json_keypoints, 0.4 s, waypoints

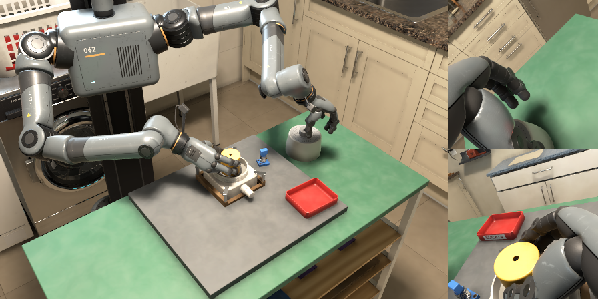R 525 237 114, -15 80 -57, 98 19 0, 48, tips 17 17 123, 27 81 125, 6 81 124, -13 42 57. L 527 530 138, 1 -1 -100, 10 -100 1, 55, tips 16 -11 123, 27 -82 125, 6 -83 124, -13 -40 67. Camera 1435 -117 945, -73 27 -63, 35 94 0
{"right": {"points": [543.3, 140.3, 182.4, 491.5, 230.4, 113.4, 558.4, 243.4, 113.8], "thumb": [16.7, 16.7, 123.5], "index": [26.7, 81.2, 124.7], "middle": [5.6, 81.5, 124.3], "ring": [-13.5, 42.0, 56.7]}, "left": {"points": [525.3, 531.0, 258.1, 530.4, 493.2, 138.4, 523.0, 567.5, 137.9], "thumb": [16.4, -11.2, 123.2], "index": [26.8, -82.3, 124.7], "middle": [5.6, -82.6, 124.3], "ring": [-13.1, -40.3, 66.6]}}

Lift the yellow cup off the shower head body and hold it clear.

{"right": {"points": [543.5, 139.4, 190.2, 498.8, 230.9, 121.3, 551.3, 241.2, 121.6], "thumb": [23.8, 71.8, 97.4], "index": [23.7, 50.2, 117.6], "middle": [5.6, 49.5, 113.2], "ring": [-13.3, 41.7, 56.9]}, "left": {"points": [525.4, 530.8, 257.9, 530.6, 493.0, 138.2, 523.2, 567.2, 137.6], "thumb": [16.5, -11.0, 123.1], "index": [26.8, -82.5, 124.7], "middle": [5.6, -82.8, 124.2], "ring": [-13.1, -40.6, 66.6]}}
